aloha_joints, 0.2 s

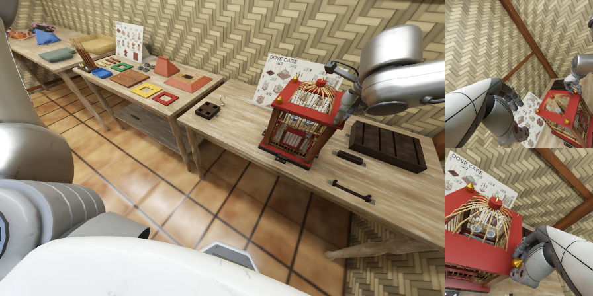R joints 122 64 -119 129 73 -73 122, 610 -219 276, 0 0 -100, 83 -55 0, 20, tips 16 33 134, 26 68 136, 6 69 136, -11 47 60. L joints 108 74 -63 101 113 -58 11, 634 149 581, 22 -26 -94, -60 72 -34, 42, tips 14 -22 134, 25 -80 135, 7 -80 135, -11 -80 131. Torso joints 670. Base. Camera 129 24 584, 61 20 -77, 31 -95 0
[1.892, 1.294, -1.100, 1.764, 1.969, -1.006, 0.189, 0.40, 0.014, -0.022, 0.134, 0.025, -0.080, 0.135, 0.007, -0.080, 0.135, -0.011, -0.080, 0.131, 2.133, 1.119, -2.070, 2.250, 1.268, -1.277, 2.132, 0.19, 0.016, 0.033, 0.134, 0.026, 0.068, 0.136, 0.006, 0.069, 0.136, -0.011, 0.047, 0.060, 0.670, 0.000, 0.000, 0.000]

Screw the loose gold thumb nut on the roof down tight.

[1.893, 1.293, -1.100, 1.762, 1.970, -1.007, 0.188, 0.40, 0.013, -0.022, 0.134, 0.025, -0.080, 0.135, 0.007, -0.080, 0.135, -0.011, -0.081, 0.131, 2.142, 1.143, -2.087, 2.263, 1.236, -1.230, 2.067, 0.19, 0.016, 0.033, 0.134, 0.026, 0.069, 0.136, 0.006, 0.070, 0.136, -0.011, 0.046, 0.061, 0.669, 0.000, 0.000, 0.000]
